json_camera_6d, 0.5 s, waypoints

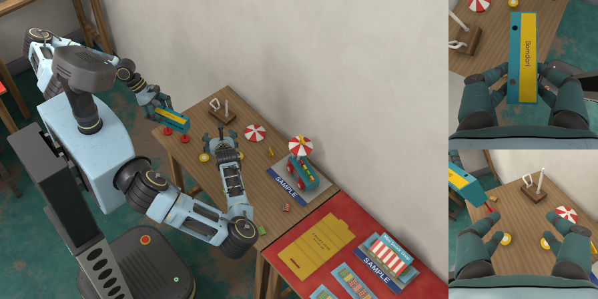R -19 -40 1807, -12 -32 94, 99 -14 8, 70, tips 19 -43 131, 19 43 131, -19 43 131, -19 -43 131. L -225 -130 1887, 57 69 44, -49 72 -50, 33, tips 19 24 130, 19 -25 131, -19 -25 131, -19 24 130. Base. Camera 1578, -2 -58 -81
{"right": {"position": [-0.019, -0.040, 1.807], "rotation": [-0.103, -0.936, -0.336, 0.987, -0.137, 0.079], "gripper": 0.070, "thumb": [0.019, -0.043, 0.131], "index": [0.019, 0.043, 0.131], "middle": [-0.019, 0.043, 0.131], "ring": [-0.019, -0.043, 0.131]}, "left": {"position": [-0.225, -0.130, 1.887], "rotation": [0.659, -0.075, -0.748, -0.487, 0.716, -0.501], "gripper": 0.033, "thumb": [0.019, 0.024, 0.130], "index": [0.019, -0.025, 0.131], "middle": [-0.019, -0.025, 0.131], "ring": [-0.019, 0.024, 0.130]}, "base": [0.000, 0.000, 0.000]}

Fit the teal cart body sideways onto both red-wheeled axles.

{"right": {"position": [-0.019, -0.040, 1.807], "rotation": [-0.102, -0.936, -0.336, 0.987, -0.136, 0.080], "gripper": 0.070, "thumb": [0.019, -0.043, 0.131], "index": [0.019, 0.043, 0.131], "middle": [-0.019, 0.043, 0.131], "ring": [-0.019, -0.044, 0.131]}, "left": {"position": [-0.225, -0.116, 1.899], "rotation": [0.653, -0.077, -0.753, -0.479, 0.729, -0.489], "gripper": 0.018, "thumb": [0.019, -0.005, 0.117], "index": [0.019, 0.019, 0.105], "middle": [-0.019, 0.019, 0.105], "ring": [-0.019, -0.018, 0.106]}, "base": [0.000, 0.000, 0.000]}
